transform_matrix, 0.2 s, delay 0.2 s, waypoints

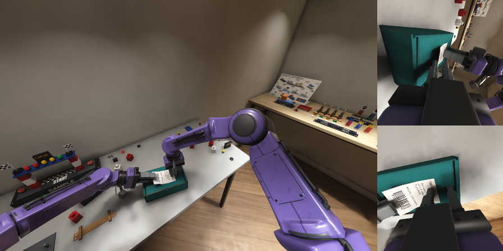R 540 -78 82, 0 0 -100, 3 -100 0, 36. L 534 40 100, 4 -91 -42, 1 -42 91, 14. Base. Camera 132 -27 683, 78 -24 -58, -30 -95 0
right matrix: 0.999 0.033 0.003 0.540 0.033 -0.999 0.001 -0.078 0.003 0.000 -1.000 0.082; gripper: 0.036
left matrix: 0.999 0.012 0.035 0.534 0.037 -0.420 -0.907 0.040 0.004 0.907 -0.421 0.100; gripper: 0.014
base: 0.000 0.000 0.000

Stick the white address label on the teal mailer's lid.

right matrix: 0.999 0.038 0.000 0.540 0.038 -0.999 0.004 -0.078 0.000 -0.004 -1.000 0.082
left matrix: 0.999 0.015 0.034 0.535 0.037 -0.422 -0.906 0.069 0.001 0.907 -0.422 0.113
